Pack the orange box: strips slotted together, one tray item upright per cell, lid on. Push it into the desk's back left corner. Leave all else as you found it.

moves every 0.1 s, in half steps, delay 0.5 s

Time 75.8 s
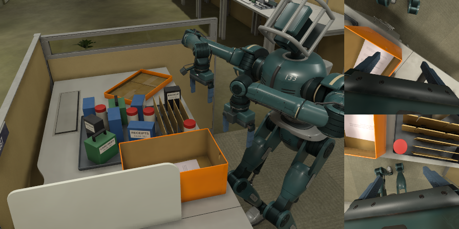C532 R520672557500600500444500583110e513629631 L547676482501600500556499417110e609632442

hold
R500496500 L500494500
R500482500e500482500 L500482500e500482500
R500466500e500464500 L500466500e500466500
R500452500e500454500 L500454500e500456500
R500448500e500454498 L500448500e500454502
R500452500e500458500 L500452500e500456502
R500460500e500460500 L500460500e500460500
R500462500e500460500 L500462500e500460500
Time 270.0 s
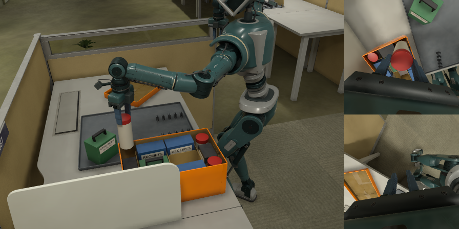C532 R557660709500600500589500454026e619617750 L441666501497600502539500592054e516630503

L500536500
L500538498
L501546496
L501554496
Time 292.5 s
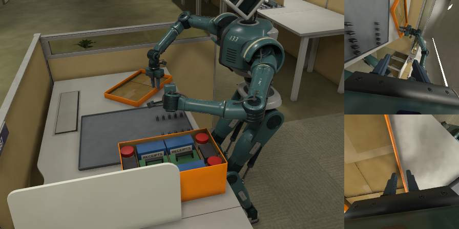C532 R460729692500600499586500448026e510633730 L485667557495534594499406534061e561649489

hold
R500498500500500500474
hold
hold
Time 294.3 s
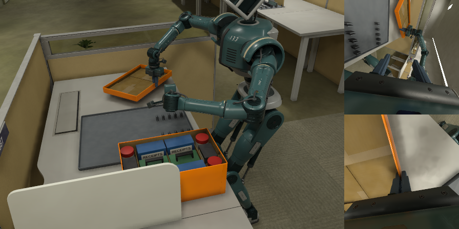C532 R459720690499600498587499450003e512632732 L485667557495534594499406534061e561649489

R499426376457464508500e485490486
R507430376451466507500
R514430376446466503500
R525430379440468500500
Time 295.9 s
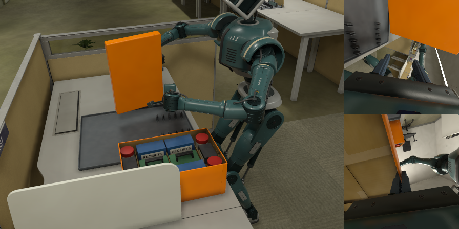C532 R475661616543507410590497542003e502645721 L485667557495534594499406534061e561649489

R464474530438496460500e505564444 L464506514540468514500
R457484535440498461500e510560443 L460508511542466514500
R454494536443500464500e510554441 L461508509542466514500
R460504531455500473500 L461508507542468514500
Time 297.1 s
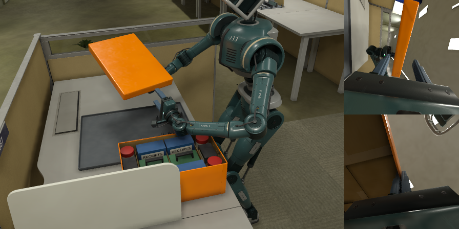C532 R462648630516405474584500554003e505680694 L468671563450471581516404476061e568676500

L473486543502500500500
L473486545
L480492532500500498500
L484490525
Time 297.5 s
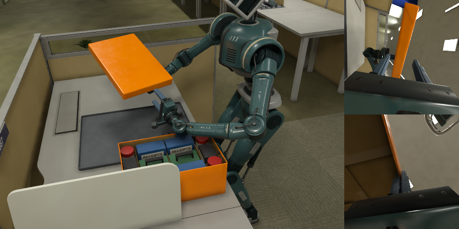C532 R462648630516405475584500554003e505680693 L467671563449470580517405475061e568677501

L487492520
L493496513
hold
hold
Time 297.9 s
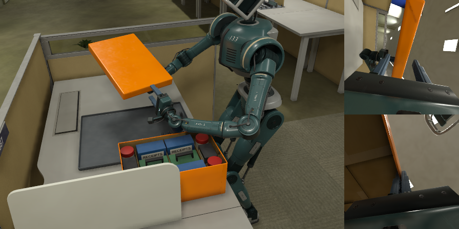C532 R462648630516405475584500554003e505680693 L462668571449469580517405474061e562679504

L500500500500500500460
L500500500500500500460
L500498500500500500460
L500498500500500500460
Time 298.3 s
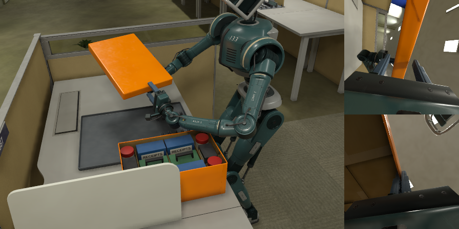C532 R462648630516405475584500554003e505680693 L460667574449469580517405474061e559679506

L500500500500500500460
hold
hold
hold
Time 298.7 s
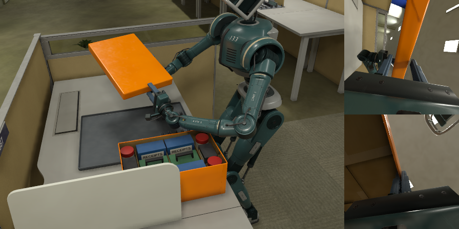C532 R462648630516405475584500554003e505680693 L460667574449469580517405474039e559679506

R501500502500500500515
hold
R500500500
hold
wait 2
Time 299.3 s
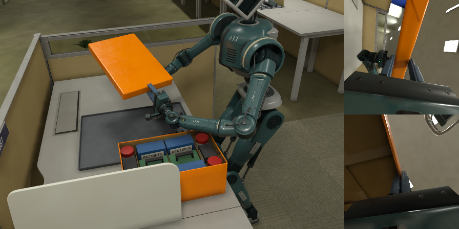C532 R462648630516405475584500554003e505680694 L460667574449469580517405474037e559679506

R501510504 L503488497
R500528510 L506472491
R509532521500500500511 L512462486501496502500
R529520532 L519464482502494500500
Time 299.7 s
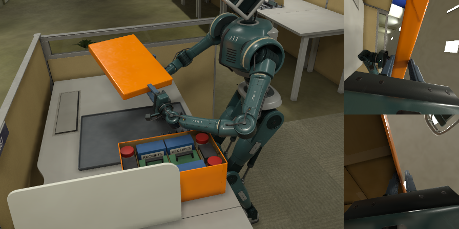C532 R462648630516405475584500554018e505680693 L460667574449470580516405475037e559679505

R549508543500500500520e527500558 L529476472502488499500
R559500547e533494570 L540490462500480498500
R562498548500500500515e535492568 L548502454499474498500
R564498548e537488567 L556506448499472496500
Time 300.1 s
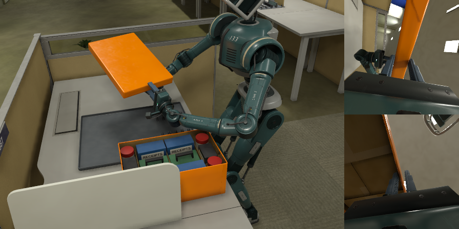C532 R463652632516405475584500554021e506682694 L461663572448470580517405475037e561677503

R560498543500500502510 L559508444499472496500
R547498534 L561508443499472496500
R531498524 L562508441499472496500
L564508439499472496500
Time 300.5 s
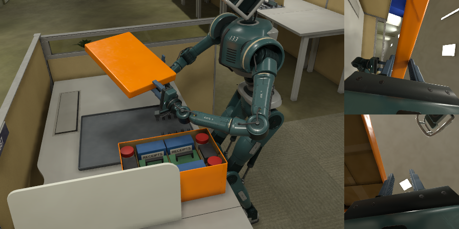C532 R473653640516405474584500554045e511681704 L468660566438472573517404478037e570675499

L564510437499472498500
L563512437499472498500
L563512437500470498500
L565514435501470496500
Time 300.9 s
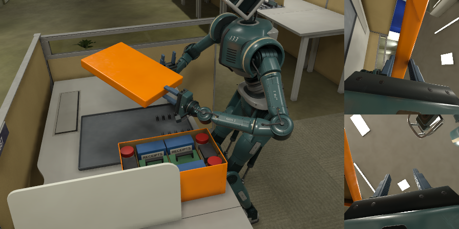C532 R484653649516405474584500554060e519679716 L481662553422477557517403483037e592675496

L563516435499470496500
L558518438499472498500
R500500500 L555520441499472498500
L555522443499472498500
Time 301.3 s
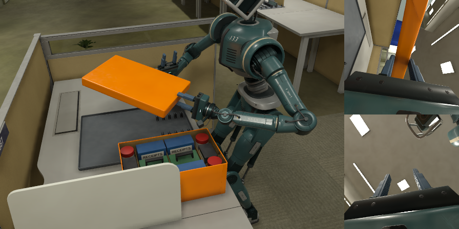C532 R485653649517405475584500554060e520678718 L494664540410481540516402489037e615673501

L555524443499472498500
L554524445499472498500
L554526447499472496500
L553526451499474496500
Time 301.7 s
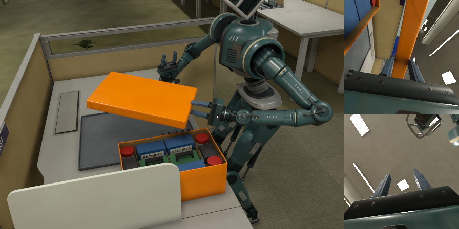C532 R485653649517405475584500554060e520678718 L509668525402486517513401494037e638671517

L548524456499476498500
L539522464498480500500
L531522475498486500500
L523526481498490500500
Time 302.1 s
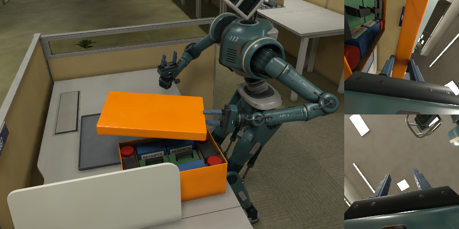C532 R485653649517405475584500554060e520678718 L519673515401490498510401497037e646670529

L513528487
L505530495500498502500
L500524500e495508503
L500512500e498504500
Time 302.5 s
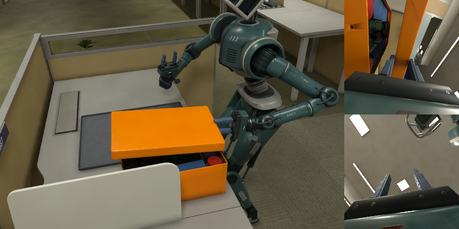C532 R485653649517405475584500554060e520678718 L530679505402493481507400500037e652670544

L500504500
hold
hold
hold
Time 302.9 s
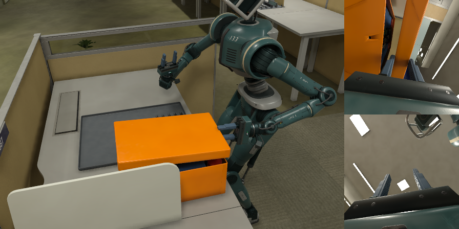C532 R485653649517405475584500554060e520678718 L531685504403493478507400501037e651672547

hold
L502510499499498504500
L504522499497496503500
L502526499498496501500
L500524500
L500522500
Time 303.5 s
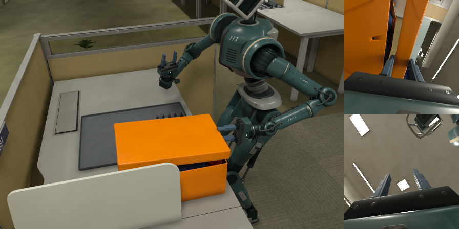C532 R485653649517405475584500554060e520678718 L531686504403493478507400501037e651672546

L499524498
L498520500
L497522497500498500500
L494516499500498500500
